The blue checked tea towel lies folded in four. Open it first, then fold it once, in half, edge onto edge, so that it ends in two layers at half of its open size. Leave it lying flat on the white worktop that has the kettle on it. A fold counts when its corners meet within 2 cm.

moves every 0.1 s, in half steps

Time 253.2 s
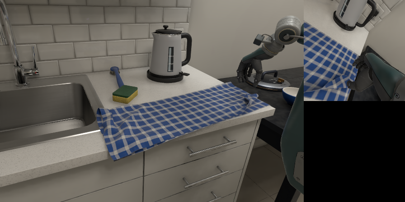C526 R597573447504600492458509590051t515514624i521580626m504579625r487579622l473582609e678526388

R498534499505500503500e508502493
R500544500507500503500
R499540502507500503500
R501536498505500503500
R499526497505500503500
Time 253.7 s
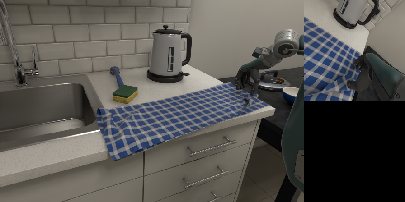C526 R597583448502600497457503590051t515514624i521580626m504579625r487579622l473582609e679528386

R499514497
hold
R499500497
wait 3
R499502497
R498506499
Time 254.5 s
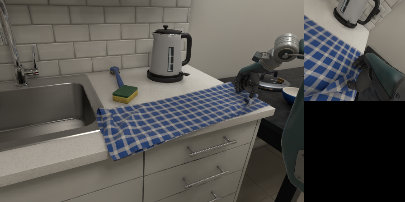C526 R597585447501600499457501590051t515514624i521580626m504579625r487579622l473582609e679528386

R498510499
R499510497
R499508497
R499498497
R499498497
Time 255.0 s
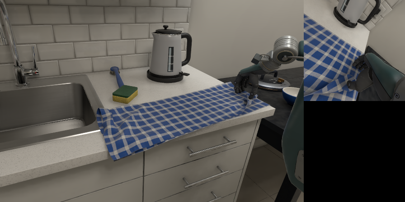C526 R597586448501600499457501590051t515514624i521580626m504579625r487579622l473582609e679529386

Rt500501500i500500499
hold
hold
hold
R501498494502500501500t500504500i500497500m500497500r500496500l500498500
R502496492504500502500t500505500i500496501m500495500r500495500l500496500
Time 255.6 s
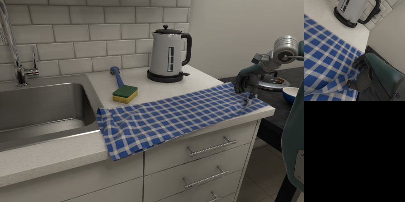C526 R597586447501600500457501590047t515516624i521578625m504578625r487578622l473581609e679529386

R503498490t500505500i500496501r500495500
R503498490t500504500i500496500m500495500r500494500l500496500
R502500492t500504500i500494500m500495500r500494500l500496500
R502498492t500504500i500494500r500494500
R502498492t500504500i500495500m500495500r500494500l500496500
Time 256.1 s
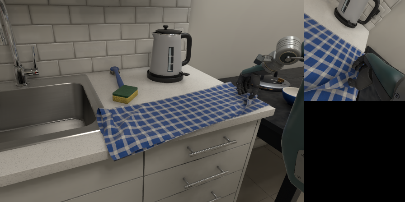C526 R598586446500600500457500590033t515522624i521570626m504570625r488569622l473575609e681529384

R503498490t500504500i500494500m500495500r500494500l500496500
R503500490t500504500i500494500r500494500l500496500
R502500492t500505500i500495500m500495500r500494500l500496500
R502500492t500505500i500494500m500495500r500494500l500495500
R502498492t499505500i500494500m500495500r500494500l500495500
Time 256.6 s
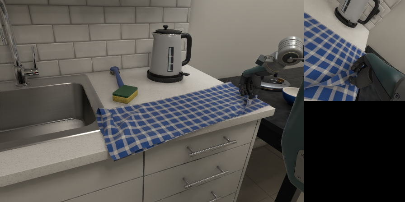C526 R598586444500600500457500590019t516529625i521562626m504563625r487559622l472568609e682529383

R503498490t499505500i500494500m500495500r500494500l500495500
R503498490t500505500i500494500m500495500r500494500l500495500
R502498492t500505500i500494500m500495500r500494500l500494500
R502496492t500505500i500494500m500495500r500494499l500494500
R502496492t500505500i500493499m500495500r500494499l500494500
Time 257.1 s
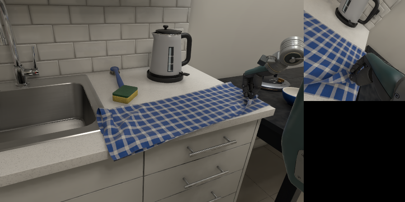C526 R599586443500600500457500590004t515536625i521553626m504555625r487550622l472560610e683528382

R502498492t500505500i500493499m500495500l500494500
R499498493t500505500i500494499m500495500l500494500
Rt500506500m500495500l500494500
Rt500507499m500495500l500494500
Rt500508499
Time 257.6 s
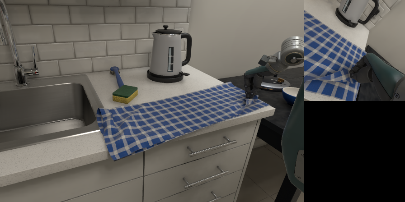C526 R599586442500600500457500590000t514540626i521548625m504548626r487547621l472551610e683528381

Rt501507498i500497499m500499499
Rt502513495i499494497m500498498
Rt503520492i499490496m500496497
Rt503521492i498489495m501495497
hold
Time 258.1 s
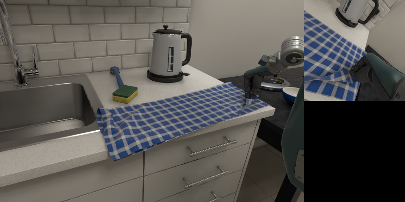C526 R599586442500600500457500590000t514543624i522549625m504548625r487547621l472549610e683528381

Rt503518493m501495498
R500496496
R502486496
R504476495
R508472493
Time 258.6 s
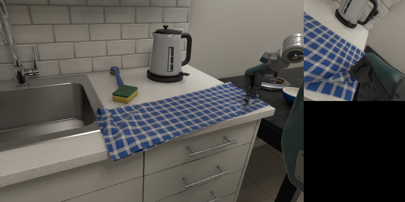C526 R600583442500600500457500590000t513543624i521550625m504549626r487547621l472549610e683528381

R511472492i499488495
R513474491
R512478493
R507486495
Rt502502499i500499499m500501499r500504500l500504500
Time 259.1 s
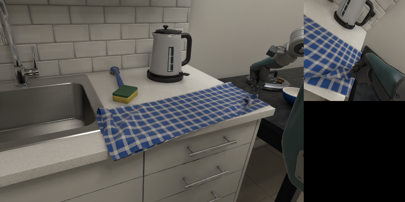C526 R603578440500600500457500590000t513543624i521550625m504549626r487547621l472549610e686527378

hold
Rt502503499
Rt501505499i500497499
Rt501505498
Ri500497499
Rt501503498
Rt501504499
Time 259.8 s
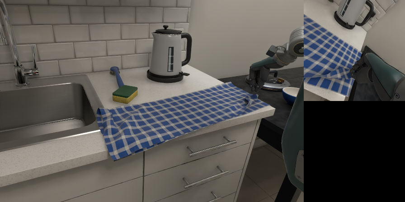C526 R603578440500600500457500590000t514543624i522551625m504550625r487551621l472553610e686527378

R499498497499500497500t501504499i500498500
R496488505492492494500t501495500i500507501m500508501r499508502l499508501
R490480511483482489500t500478502i502524503m500520502r499520502l498520502
R485480513477476487500t500469501i501531501m500531501r500530500l500528500
R484488510477474484500t500471500i499524499m500523500r501522499
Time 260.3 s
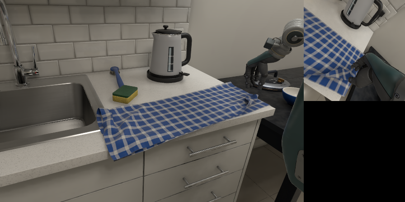C526 R601575443508599489447514584039t514520626i523575629m504574627r487574623l471576611e682526383

R483494507477474482500i498516497m500516499l501513499
R484500506479476483500t501493499i499506497m500507499r501507499l501508499
R484502506479476483500
R484502506481476484500i500501499l501502499
R489500504487484489500
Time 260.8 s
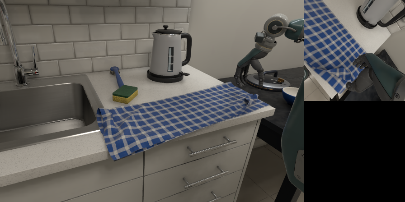C526 R598575444526593475435536566060t515509624i521584625m504585626r488585621l472587610e671526394

hold
hold
R500498496
hold
R497506496
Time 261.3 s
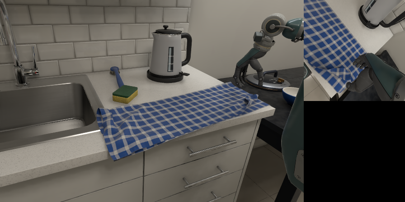C526 R598575444527593474434537566061t515509624i521584625m504585625r488585621l472587609e669526396

R500518496
R503528495
R503530493
R505526489
R511518483
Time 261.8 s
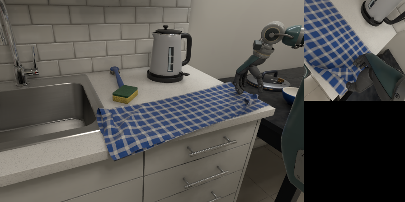C526 R599582443527593474434537566061t515509624i521584625m504585625r488585621l472587609e670527395

R517510479
R521504475
R522500473
R520498472
R519496474
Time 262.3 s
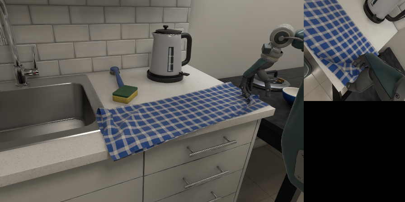C526 R604583437527593474434537566061t515509624i521584625m504585625r488585621l472587609e676528390

R520494477
R522494477
R525492476
R527492477
R526494479
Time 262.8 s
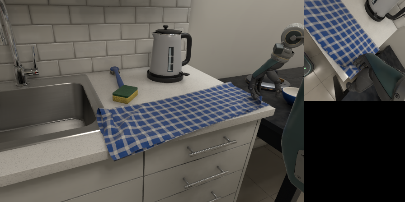C526 R611581432527593474434537566061t515509624i521584625m504585625r488585621l472587609e681527383

R525496481
R525498481
R527498482
R527498480
R527498480
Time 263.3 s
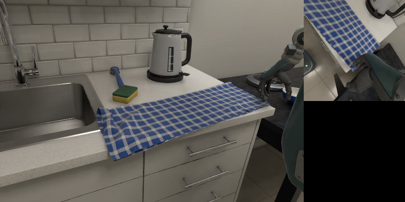C526 R617581427527593474434537566061t515509624i521584625m504585625r488585621l472587609e686527377

R527498482
R527498482
R527498482
R523492485
R516480486
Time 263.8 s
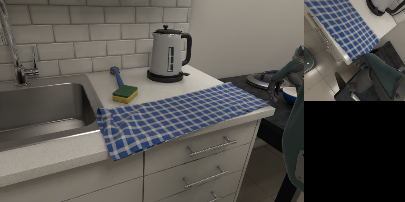C526 R624580424527593474434537566061t515509624i521584625m504585625r488585621l472587609e691526370

R508472488
R505468489
R503470493501500498500
R503474493
R503480493
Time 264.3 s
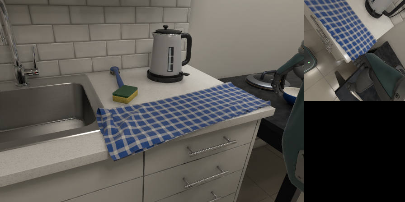C526 R626573422527593474435537566061t515509624i521584625m504585625r488585621l472587609e692525368

R503482493500502500500
hold
hold
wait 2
R498498499500502500500l500501500
R491494500504514502500t500495500i500505500m500505500r500505500l500504499
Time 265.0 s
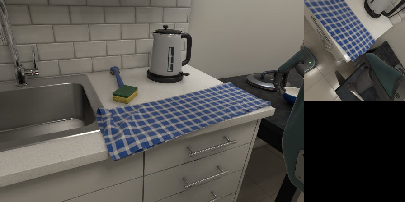C526 R626572422527593474435537567061t515509624i521584625m504585625r488585621l472587609e692525367

R482492500508526502500l500504499
R476490499510536503500
R472490498512538503500
R472492498512538503500l500501500
R474492499512538503500
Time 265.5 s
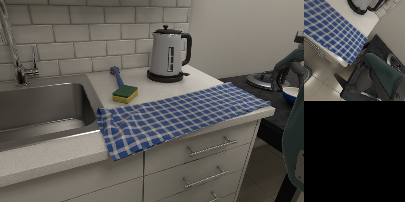C526 R620570422517595475456530585070t515504624i521589625m504589625r488590621l472591608e691525368

R474492499509538504500
R474492499509538504500
R472492498510538503500
R472492498510538503500
R472494498512538503500
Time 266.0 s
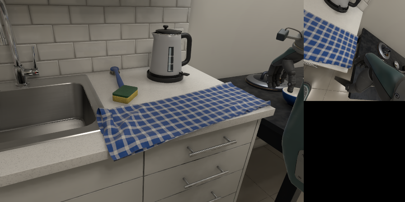C526 R613568423506598479486521597070t515504624i521589625m504590625r488590621l472592608e688525374

R474496499512538503500
R475498497510538503500
R473500496510538503500
R471502495508538502500
R469502496507538499500
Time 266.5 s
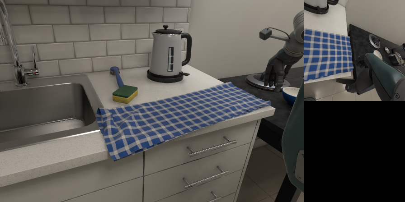C526 R607568423499599487515513598070t515504624i521589625m504590625r488590621l472592608e682526383

R469504496506540496500
R469506496506540496500e451500552
R470510494506538496500e450498547
R470510494506538496500e447496545
R468514493505538498500e443498544
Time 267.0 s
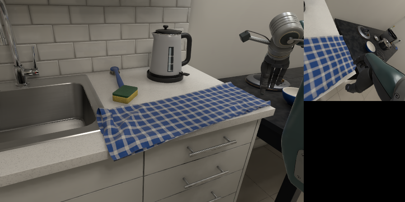C526 R599570423498600493550507586070t515504624i521589625m504590625r488590621l472592608e669527396

R467514495505540498500
R468514493504538497500
R468512493504538495500
R470514494506538496500
R472518493506538496500
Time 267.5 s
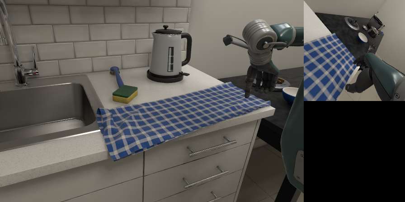C526 R591574422499600498576502565070t515504624i521589625m504590625r488590621l472592608e653520406

R476528495504532497500e453474519
R480536495503522499500e458476513
R488544497503512499500e471484508
R495542497e484494506
R499528497e495496502
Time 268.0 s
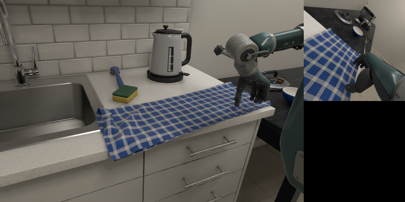C526 R587583422500600501587499550070t515504624i521589625m504590625r488590621l472592608e643515409

hold
R499500497
hold
hold
R499502497
R499506497e500496500
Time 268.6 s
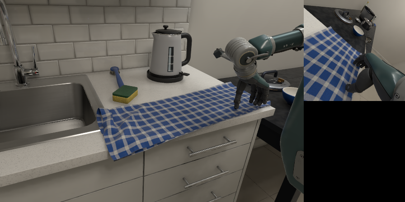C526 R587585422500600501586500550070t515504624i521589625m504590625r488590621l472592608e643515409

R499510497e496492500
R499510497e496490500
R499512497e496490500
R499498497e503502499
R499498497
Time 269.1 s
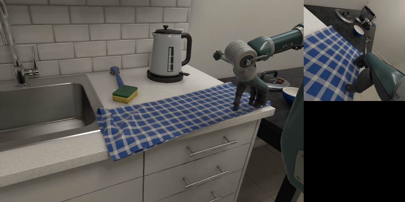C526 R587587422500600501586499550071t515504624i521589625m504590625r488590621l472592608e641513409

Rt500501500m500499500
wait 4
R499500497
hold
R499502497
hold
hold
Rt500502500i500498500m500498500r500498500l500497501
R501502498t500505500i500495500m500495500r500495500l500494501
R503502499i500495500r500495500
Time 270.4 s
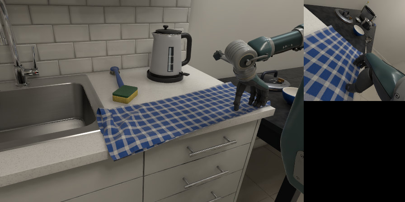C526 R587587422500600501586499550066t515506624i521586625m504587625r488587621l472587610e642514409

R504502500t500505500i500495500m500495500r500495500l500496500
R504502500t500505500m500495500
R504500500t500506500i500497500m500499500r500495500l500496500
R504502502t501513500i500494500m500497500r500495500l500496500
Rt501519498i500490499m500495500r500495500l500496500
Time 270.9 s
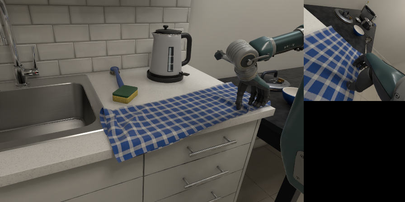C526 R588587423500600501586500550052t515514624i521579625m504582625r488580621l472581609e643514409

R501502498t501517498m500495500r500496500l500496500
Rt500510499i500494500m500494500r499494500l500495500
Rt500502500i500497500m500495500r499493500l500493500
Rt499498501m500495500r500493500l500494500
Rr500495500l500495500
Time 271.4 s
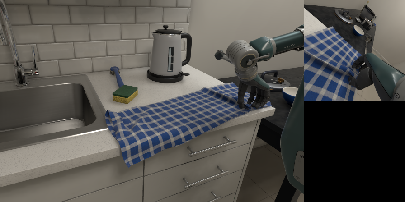C526 R589587423500600501586499550032t516526623i521571625m504575624r487571621l472573609e643514409

Rt499497501m500497501r500496500l500496500
hold
Rr500498500
Ri500499500l500498500
Rm500499500r500499500
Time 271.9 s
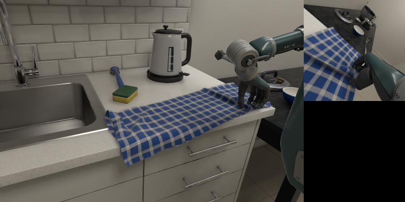C526 R589587423500600501586499550033t515524624i521570625m504573625r487567621l472569609e643514409

Ri500499501r500499500
R501502498t500496500i500502501m500501500r500502501l500502500
R503502499t500487501i500512501m500510501r500514502l500510501
R506502501t500476501i500523501m500521501r500521502l498525498
R508502502t500475501i500524500m500522501r500525500l499525496
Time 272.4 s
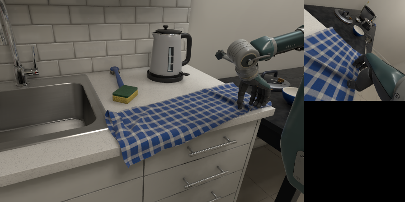C526 R589587423500600501586499550052t515514625i521581626m504581626r487579623l471580610e644514408

R508502502t500478499i500517499m500520499r500519498l501518496
R508502502t500486498i500507499m500514499
R508502502t500491498m500511499
R508502502t500494498m500508499l500501500
R506500501t500507501i500497500m500497500r500496500l500499500
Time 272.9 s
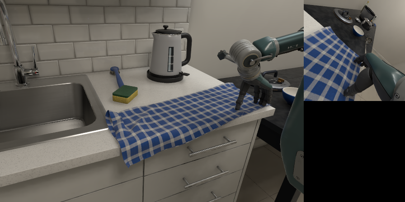C526 R592587425500600501586499550095t515490623i521598626m504603624r487598622l472598606e646514408

R505500503t500522503i500491501m500490501r500495500l500496502
R507502503t501535503i500485502m500486501
R508502502t501529501i500487501r500497500l500498501
R508504502t501513500i500495500r500497500l500498501
R508504502t501499499i500502499m500499500r500496500l500497501
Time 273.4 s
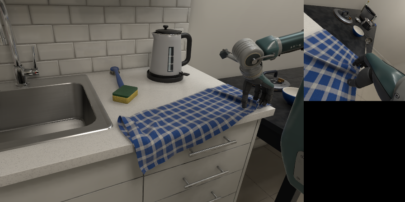C526 R593586426499600501586500550052t515519626i521583627m504589625r487591622l472592608e649514407

R509504504t501506497i500490498m500486499r500493500l500494501
R510502503t501505497i500490498r500488500l500489501
R506502501t500504499i500493499m500489500r500485500l500486500
Ri500498500m500495500r500486500l500487500
hold
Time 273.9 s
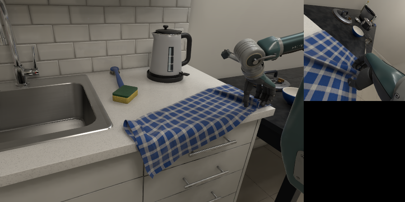C526 R595587427500600501586500550039t516521624i521575625m504576625r487573622l472575609e650514406

Rr500495500l500495500
Ri500499500m500498500r500497500l500497500
Ri500499500r500497500l500497500
Rm500498501
Ri500499500r500498500l500498500
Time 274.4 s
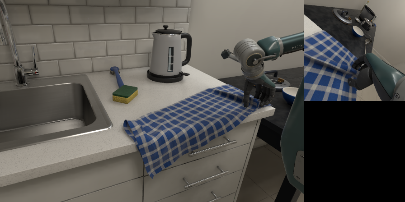C526 R595587427500600501586500550037t515521624i521573625m504573625r487568622l472570609e650514406

Ri500499500m500498500
Rr500498500
Rt499500500i500499500m500498500l500499500
hold
Ri500499500l500499500
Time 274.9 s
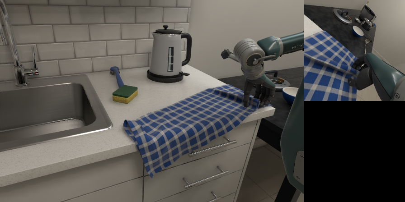C526 R595587427500600501586499550035t515521624i521572625m504571625r487566621l472569609e650514406

Rm500499500l500499500
Rt500501500i500499500
Rr500499500l500499500
hold
Rm500499500
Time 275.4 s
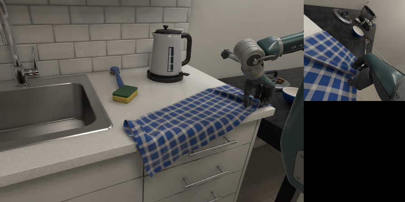C526 R595587427500600501586499550034t515522624i521571625m504571625r487565621l472568609e650514406

hold
hold
Ri500499500
Rm500499500l500499500
hold
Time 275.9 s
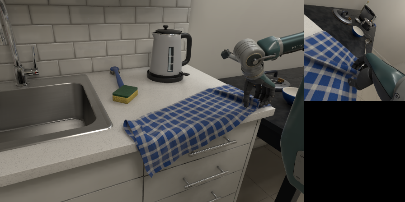C526 R595587427500600501586500550033t515522624i521570625m504570625r487565621l472567609e650514406

Rt500501500
Rr500499500
hold
Rm500499500
hold
R499500497503500495500
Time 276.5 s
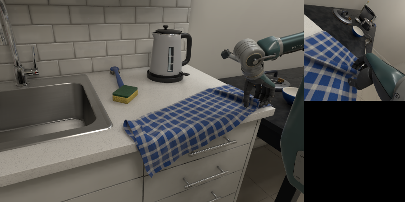C526 R595587427500600501586499550033t515522624i521570625m504570625r487564621l472567609e650514406

R497498496505500489500t500501500
R495500496507500490500
Rt499500500i500501500m500502500r500506500l500506500
R501504498498500504500t500493500i500507500m500508500r500512500l500513500
R503504499493500510500t500485500i500513500m500513500r500516500l500514500
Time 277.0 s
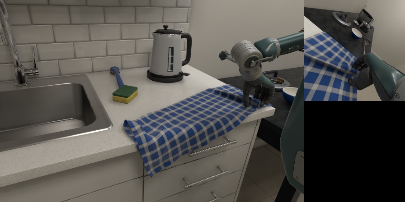C526 R595587427503600503586496550037t514522624i521574625m504574625r487572622l472575610e648514407

R503502499493500510500t501477499i500517500m500517500r500518500l500518499
Rt501471498i500518500m500518500r500519500l500517498
R497500496t501472497i500515500m500518500r500517500l500515496
Rt500488499m500515500
Rt500502501m500511500
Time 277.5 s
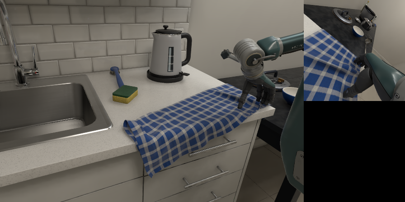C526 R595587427500600500586500550095t515488623i521596625m504599625r487597622l472597606e650514406

Rt500508502
Rt500506502l500501500
Rt500503501
Rm500499500
Rm500498500
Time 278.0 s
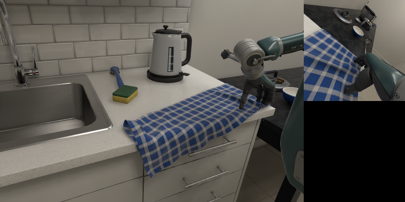C526 R595587427500600500586500550090t515495625i521597625m504603625r487597622l472598606e650514406

Rt500501500m500497500
Rm500496500
Rt499502499m500496500
R499496497m500496500
R499492497m500496500
R499490497t500499500
Rm500500501
